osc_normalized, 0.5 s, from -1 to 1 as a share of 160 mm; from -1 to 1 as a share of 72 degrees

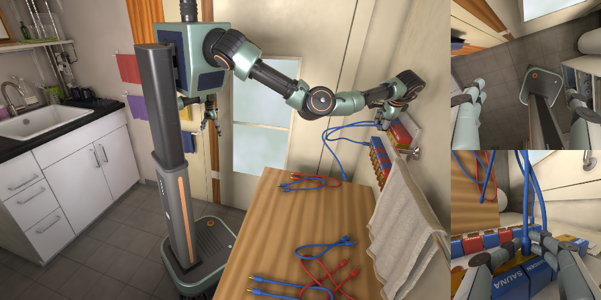R 624 -537 1121, 43 30 -85, 68 51 53, 9, tips 0 -14 144, 12 12 146, -12 14 146. L 273 254 893, 0 0 -100, 25 -97 0, 126, tips 0 75 145, 12 -74 147, -12 -74 147. Base. Camera -400 -880 1523, 49 71 -51, 82 -58 -2

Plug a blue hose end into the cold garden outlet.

[0.011, -0.013, 0.002, 0.000, 0.000, 0.000, 0.42, 0.000, -0.291, 0.133, 0.000, 0.269, 0.090, 0.000, 0.259, 0.088, -0.002, 0.002, 0.000, 0.000, 0.000, 0.000, -1.00, 0.000, 0.000, 0.000, 0.000, 0.000, 0.000, 0.000, 0.000, 0.000, 0.000, 0.000, 0.000]
